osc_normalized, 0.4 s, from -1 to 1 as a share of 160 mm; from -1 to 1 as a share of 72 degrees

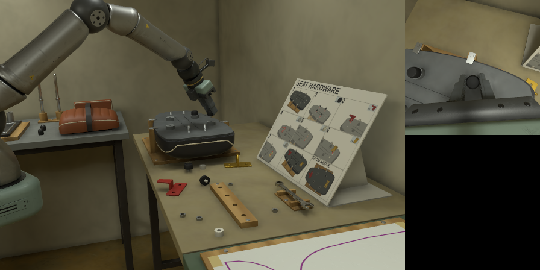R 765 -109 156, 52 -8 -85, -15 -99 0, 25. Base. Camera -273 -1050 418, 70 67 -25, 68 -73 -4

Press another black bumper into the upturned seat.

[0.000, -0.004, -0.039, 0.000, 0.000, 0.000, 1.00, 0.000, 0.000, 0.000]
